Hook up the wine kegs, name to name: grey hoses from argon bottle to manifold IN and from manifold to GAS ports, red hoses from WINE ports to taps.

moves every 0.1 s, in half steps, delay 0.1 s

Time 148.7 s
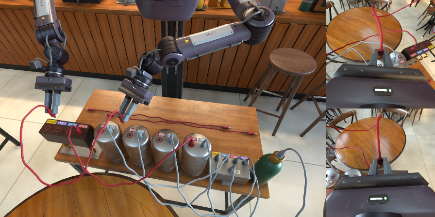C551 R394630354491557418401500511015e375560478 L457630345450557436421500562015e573575395

R501528508 L405524528e401522504
R501538508 L409532527e403522512
R502552510 L423546527e412520517
R504560510 L443554524
R506550509 L470544515
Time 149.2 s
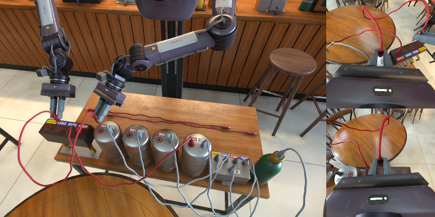C551 R394641355491557419401501511015e376563476 L432640352450558436421500562015e548581397

R505532507 L493528509
R505514503 L503512506
hold
hold
hold
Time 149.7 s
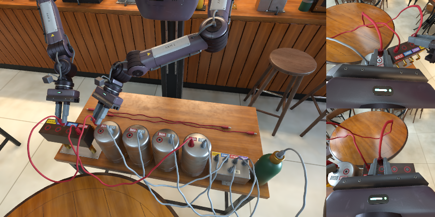C551 R394648356491557418401500511015e376566473 L429645353449557436421500562015e542584399

hold
hold
R504496501 L506498501
L508500501
hold
